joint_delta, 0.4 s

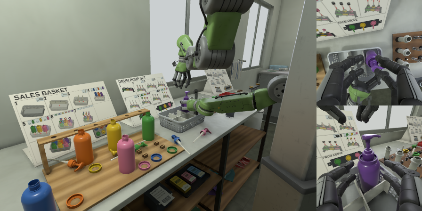R joints -46 -8 39 42 80 54 -5, 588 70 946, 97 -3 -25, -3 -100 0, 68, tips 18 -42 147, 18 42 147, -18 42 146, -18 -42 147. L joints -11 21 49 39 132 130 -104, 632 100 1057, 10 0 -99, 39 -92 4, 26, tips 18 21 147, 18 -21 146, -18 -21 146, -18 21 146. Torso joints 835. Base. Camera -375 493 1276, 92 -22 -31, -23 -97 0

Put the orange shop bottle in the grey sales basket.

R532333658616607484350501t500500500i500500500m500500500r500500500 L586356525725592324597501t500501500i500500500m500500500r500500500 B500500500
